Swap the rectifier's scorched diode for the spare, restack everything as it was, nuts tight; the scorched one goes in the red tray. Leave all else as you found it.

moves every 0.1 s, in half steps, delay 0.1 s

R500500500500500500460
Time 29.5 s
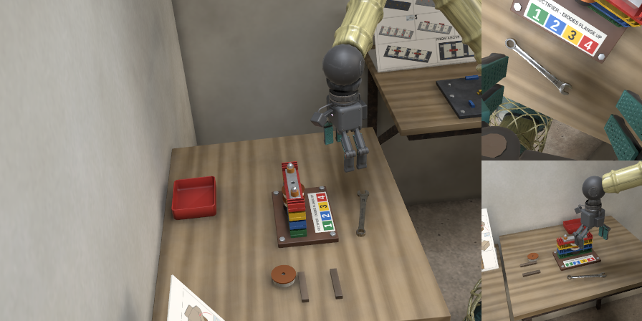C533 R536694543501600500476500597112e591603644

R500492500500500500460
R500480500500500500460
R501460497500500500460
R501442497500500500460
R502432499500500500464e518490504
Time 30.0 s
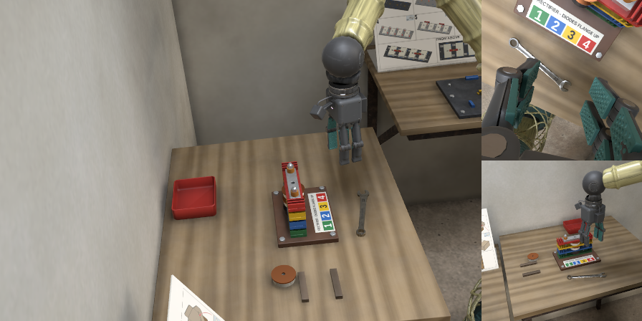C533 R536688543501600500476500597055e593601644

R500428500e517490505
R500440500e513490501
R499458498e510492498
R499478498e506496498
R500492500
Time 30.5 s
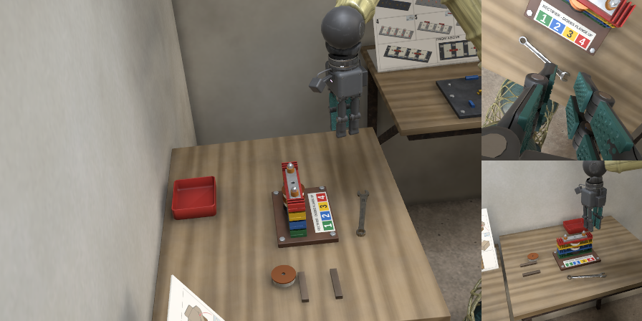C533 R536673543501600500475500597023e597599645

hold
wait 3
R499500498
R496500495500502500500e487508500
R491500493502504499500e477516500
R486500490502506499500e472520500
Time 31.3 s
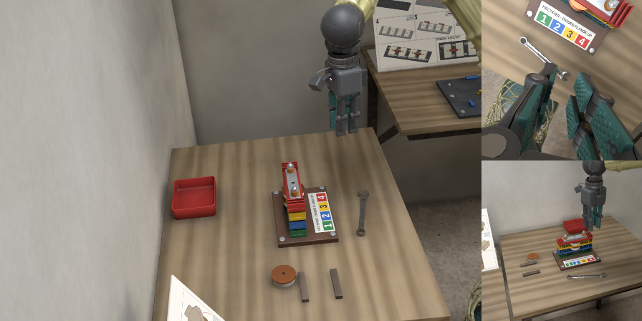C533 R535672543501600500476500597023e596599645

R483498489501508502500e468524501
R481496488501510502500e462530501
R476498487501512502500e456536501
R474500488500514500500e451540501
R471498490500516500500e451544501
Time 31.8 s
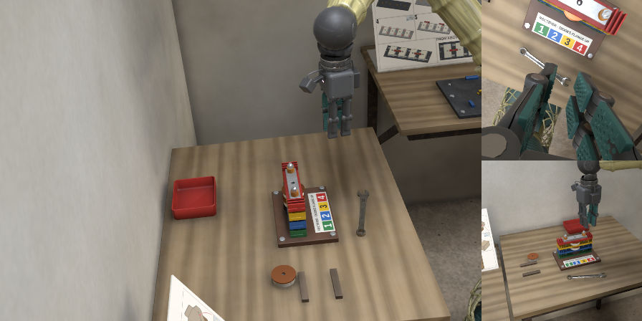C533 R530672540500600501484499599023e587606645

R468498493501518502500e449548502
R464498496501520502500e450552503
R463498499500522500500e451554505
R463498503498522501500e453556506
R460500506498522501500e458556507
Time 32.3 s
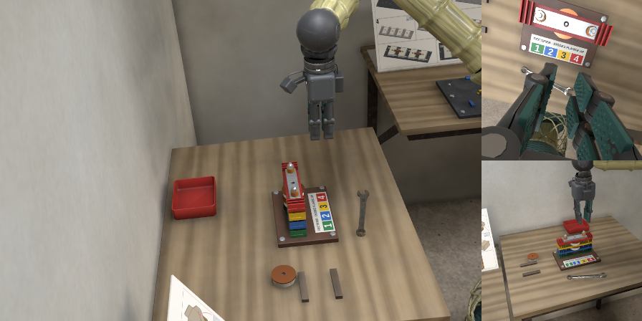C533 R521671538500600502502498600023e573620645

R461502510498524501500e462554506
R462502512498524501500e464552507
R463502516498522501500e469550507
R466502517500522500500e472546506
R471504515500520500500e478540504
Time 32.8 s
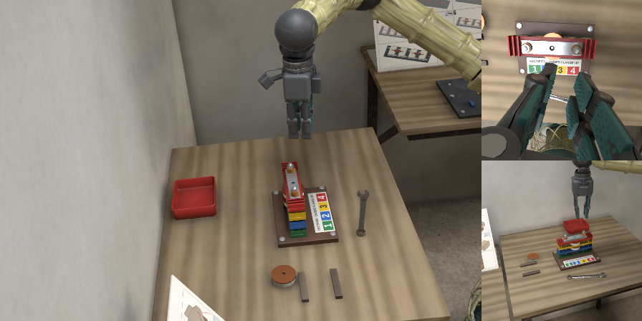C533 R510671541500600500524500597023e563634647

R475504513500516500500e483534506
R481504513500512500500e487528505
R485502512500510500500e491520503
R491502505500508500500e494514502
hold
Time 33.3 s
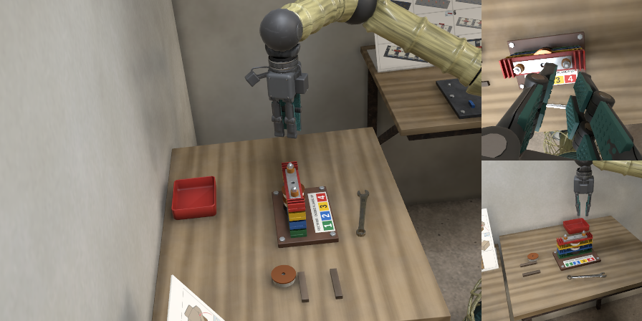C533 R504673545500600500538500593023e558643648

hold
hold
hold
R500510500500530500500e516472503
R500520500500562500500e522462502
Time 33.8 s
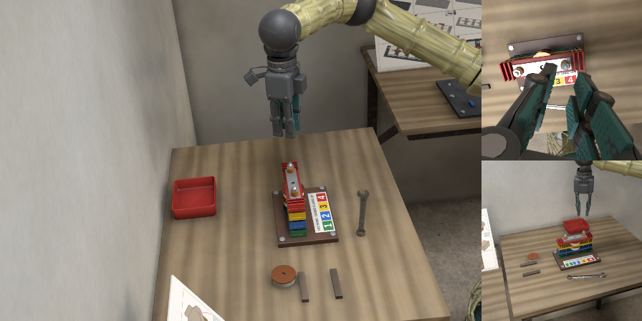C533 R503673546500600500539500592023e558644648

R502522499500580500500e518472502
R499526498498586501500e511484502
R497528499498588501500e510486503
R502526499500586500500e510486503
R502524499500582500500e509486501
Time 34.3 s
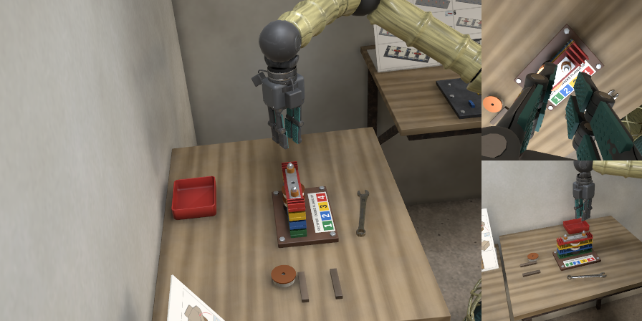C533 R503679546500600500590500543023e562637649

R500520500500572500500e509488501
R500512500500544500500
hold
hold
hold
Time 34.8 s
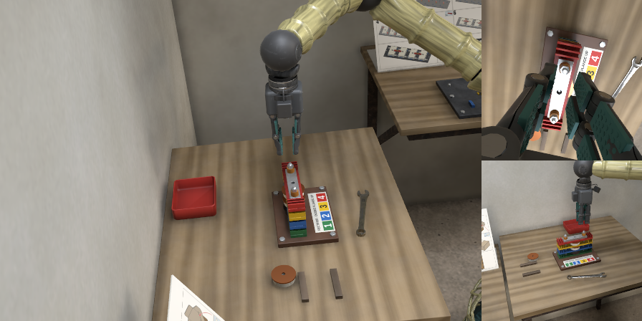C533 R503684546500600500600500494023e564634649

R501514502
R503530503
R505550507e495520517
R503558508e492526518
R501550504e493520511
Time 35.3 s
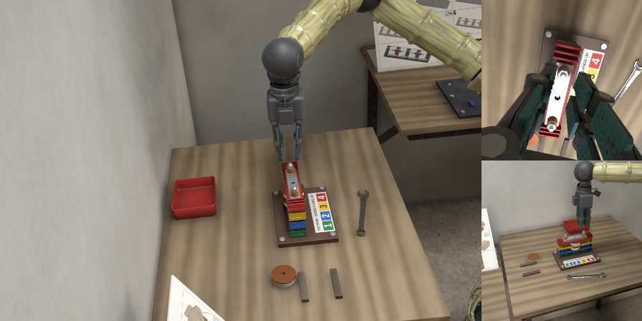C533 R504690546500600500600500494023e563636650

R500532500e496512506
R501514497
R502504499
hold
hold
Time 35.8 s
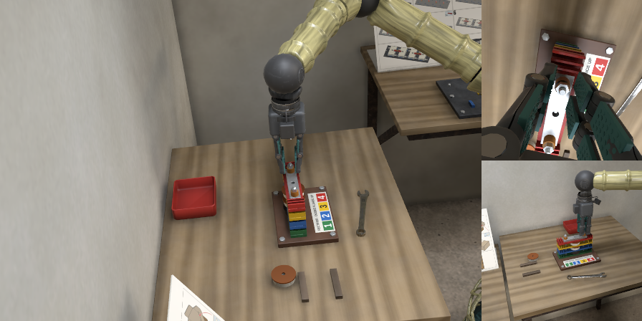C533 R504698547500600500600500494023e562639652

hold
hold
R500498500500500500477
hold
hold
R501500497
